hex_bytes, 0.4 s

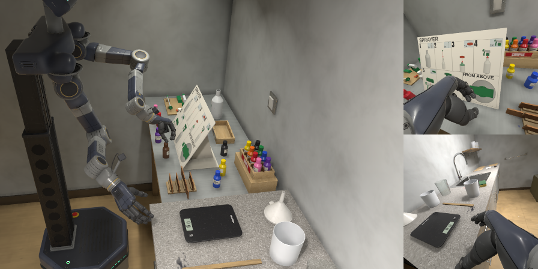R -149 927 940, 74 64 22, 28 0 -96, 96, tips 15 -12 123, 21 106 124, 4 106 125, -13 107 122, -28 104 102. L -102 922 1390, 33 90 -29, -67 0 -74, 19, tips 15 -30 124, 23 -64 125, 7 -64 125, -10 -40 66, -21 -39 59. Base. Camera 1067, 3 54 84, 100 -6 0

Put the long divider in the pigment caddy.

8017FE8058078038080008008008008008008008008008008008008008008008007F97F47FE800800800CD78008008008008008008008008008008008008008008009D69D065B
